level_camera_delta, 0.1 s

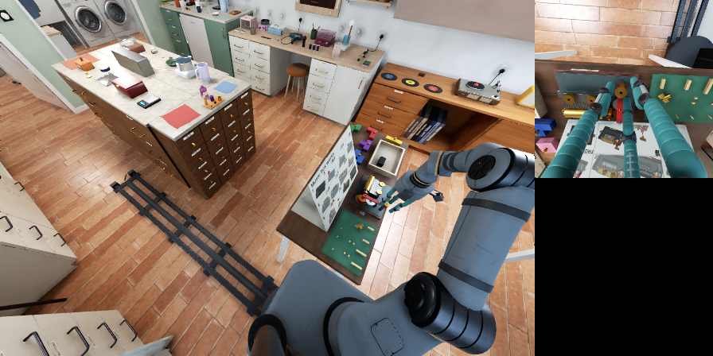R 546 731 355, 0 100 0, 19 0 -98, 38. Base. Camera 821, 0 82 57, 100 0 0

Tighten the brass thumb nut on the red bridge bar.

R498501508499500500500 B500500500
